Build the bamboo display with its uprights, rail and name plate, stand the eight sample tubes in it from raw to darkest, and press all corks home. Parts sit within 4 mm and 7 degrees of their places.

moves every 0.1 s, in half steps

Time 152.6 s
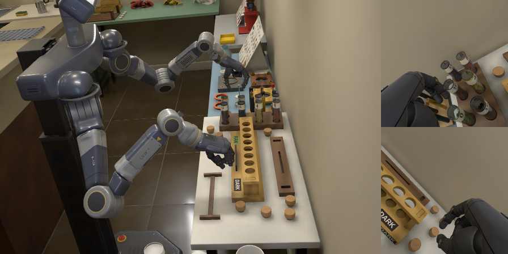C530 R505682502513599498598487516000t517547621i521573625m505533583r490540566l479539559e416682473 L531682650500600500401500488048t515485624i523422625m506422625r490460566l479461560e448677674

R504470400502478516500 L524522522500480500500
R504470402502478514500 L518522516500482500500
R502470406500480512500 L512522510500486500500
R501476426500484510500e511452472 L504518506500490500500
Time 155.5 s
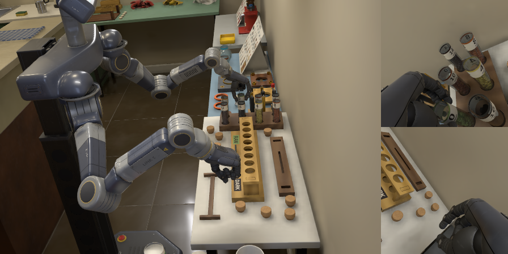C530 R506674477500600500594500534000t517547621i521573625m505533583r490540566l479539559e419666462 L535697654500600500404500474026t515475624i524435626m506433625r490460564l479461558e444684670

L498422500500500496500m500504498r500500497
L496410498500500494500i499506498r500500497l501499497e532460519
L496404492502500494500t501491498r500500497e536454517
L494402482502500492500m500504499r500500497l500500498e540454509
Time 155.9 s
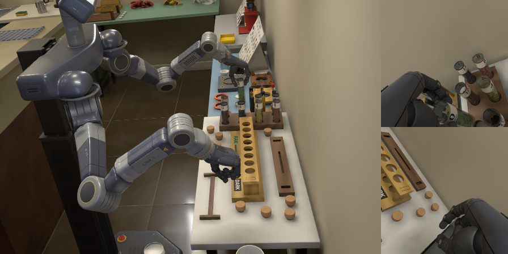C530 R506674477500600500594500534000t517547621i521573625m505533583r490540566l479539559e419666462 L535677652505600501404505474025t515475624i524435625m506434625r490460561l479460555e451676674

L493410460502500492500r500500497l500500498e544456497
L491422444502500494500e546458487
L487444426502500494500r500499497l500499498e544468475
L486464412500500492500e541478465
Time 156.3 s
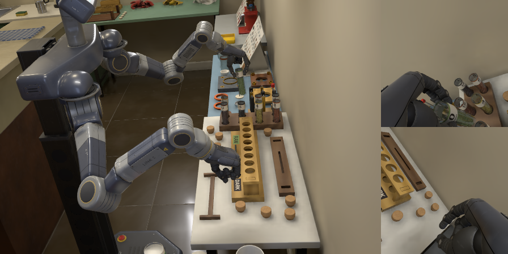C530 R506674477500600500594500534000t517547621i521573625m505533583r490540566l479539559e419666462 L533663638510599503404511474025t515475624i524435625m506434625r490460558l479460553e460667671

L486486404500500492500e535490461
L488502404502500494500t501489498i499506499r500499499l500499499e531496455
L486518406502500494500e523506454
L486530410502500494500t501488497m500505498r499499499l500499499
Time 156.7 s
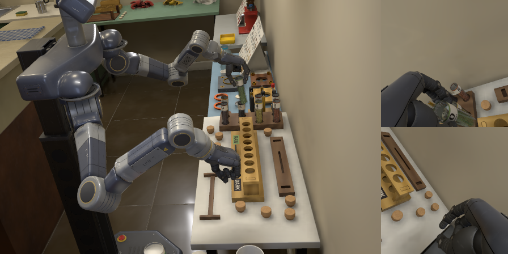C530 R506675476500600500594500534000t517547621i521573625m505533583r490540566l479539559e419666462 L531664617516599504405516474025t515475624i524435626m506434625r490459557l478459552e467667662

L487548428502500494500i499507498r499499499
L491562448500500494500
L495558472500500494500
L496544490
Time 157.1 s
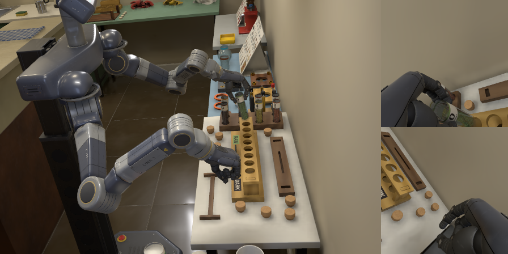C530 R506675476500600500594500534000t517547621i521573625m505533583r490540566l479539559e419666462 L530676606520598505406520474025t515475624i524435626m507434625r490458556l478458551e465674656

L498524500500502498500
hold
hold
hold
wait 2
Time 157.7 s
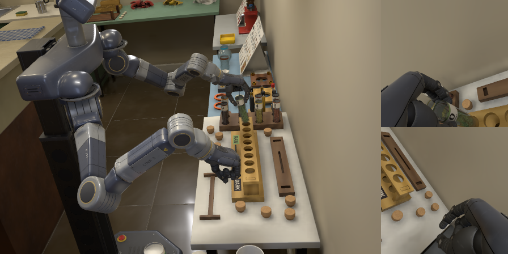C530 R506675476500600500594500534000t517547621i521573625m505533583r490540566l479539559e419666462 L530678606520598505406521475025t515475624i524436626m507434625r490458556l478458551e463676656

L498498504
hold
hold
hold
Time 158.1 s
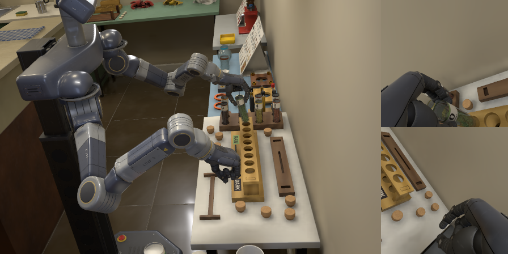C530 R506675476500600500594500534000t517547621i521573625m505533583r490540566l479539559e419666462 L530678606520598505406521475025t515475624i524436626m507434625r490458556l478458551e463676656

L498504502498498500500
L498508502
L498510502498500498500
L498508502498500498500e496502506
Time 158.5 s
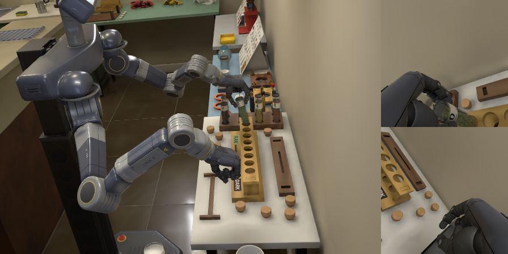C530 R506675476500600500594500534000t517547621i521573625m505533583r490540566l479539559e419666462 L530680606521598504406521474025t515475624i524436626m507434625r490458556l478458551e462677656

L496504500
L494502500
L498504502500500504500
L504508504498500508500
